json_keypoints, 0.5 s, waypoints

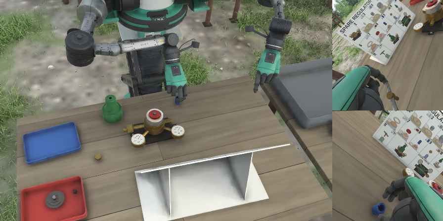R 408 8 54, 0 0 -100, 100 0 0, 33, tips 15 23 125, 24 71 126, 6 71 125, -10 41 66, -21 39 60. L 504 289 142, -1 0 -100, -82 58 1, 43, tips 15 -8 125, 15 -85 125, 6 -45 63, -10 -43 56, -22 -42 51. Base. Camera 1217 -322 982, -61 21 -76, 29 96 4
{"right": {"points": [408.5, 7.9, 174.1, 381.7, 8.2, 54.1, 435.1, 8.1, 54.1], "thumb": [14.8, 22.7, 124.6], "index": [24.1, 70.8, 125.8], "middle": [6.5, 71.3, 125.2], "ring": [-9.6, 40.6, 66.2], "little": [-20.9, 39.5, 59.8]}, "left": {"points": [505.3, 288.7, 261.8, 478.7, 306.6, 142.0, 529.9, 270.6, 141.6], "thumb": [15.3, -7.6, 124.7], "index": [14.9, -85.5, 125.3], "middle": [6.1, -44.8, 62.9], "ring": [-10.4, -43.4, 55.7], "little": [-21.9, -41.6, 51.1]}, "base": [0.0, 0.0, 0.000]}

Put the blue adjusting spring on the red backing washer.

{"right": {"points": [408.1, 7.4, 150.6, 381.2, 7.8, 30.7, 434.7, 7.7, 30.6], "thumb": [14.9, 22.5, 124.6], "ring": [-9.6, 40.6, 65.5], "little": [-21.0, 39.3, 59.9]}, "left": {"points": [505.4, 288.4, 262.0, 484.9, 302.0, 142.2, 523.8, 274.7, 141.8], "thumb": [16.0, -20.6, 124.4], "index": [16.4, -73.0, 125.4], "middle": [6.1, -44.9, 62.8], "ring": [-10.6, -43.7, 55.4], "little": [-21.2, -40.9, 51.3]}, "base": [0.2, 0.0, 0.000]}
